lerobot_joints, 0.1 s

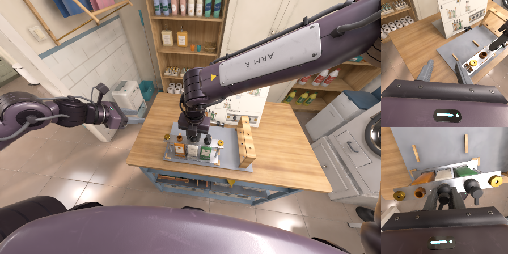R joints 130 -2 -127 102 -44 31 19, 425 38 1058, 1 1 -100, -9 -100 -1, 31. L joints 122 105 -116 132 -49 7 -100, 454 275 1125, 59 -49 -64, -65 -76 0, 50. Torso joints 808. Base. Camera 129 13 1512, 61 8 -79, 13 -99 0
{"right_j1.pos": 130.3, "right_j2.pos": -1.7, "right_j3.pos": -127.3, "right_j4.pos": 102.2, "right_j5.pos": -44.1, "right_j6.pos": 31.4, "right_j7.pos": 18.8, "right_grip.pos": 28, "left_j1.pos": 121.5, "left_j2.pos": 105.4, "left_j3.pos": -116.2, "left_j4.pos": 131.8, "left_j5.pos": -49.3, "left_j6.pos": 6.8, "left_j7.pos": -100.2, "left_grip.pos": 45, "t1.pos": 807.7, "forward.pos": 0.0, "left.pos": 0.0, "turn_left.pos": 0.0}

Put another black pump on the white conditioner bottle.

{"right_j1.pos": 126.8, "right_j2.pos": 0.1, "right_j3.pos": -123.9, "right_j4.pos": 101.3, "right_j5.pos": -49.9, "right_j6.pos": 29.2, "right_j7.pos": 41.8, "right_grip.pos": 23, "left_j1.pos": 121.5, "left_j2.pos": 105.4, "left_j3.pos": -116.3, "left_j4.pos": 131.8, "left_j5.pos": -49.3, "left_j6.pos": 6.8, "left_j7.pos": -100.3, "left_grip.pos": 45, "t1.pos": 808.2, "forward.pos": 0.1, "left.pos": -0.1, "turn_left.pos": 0.0}
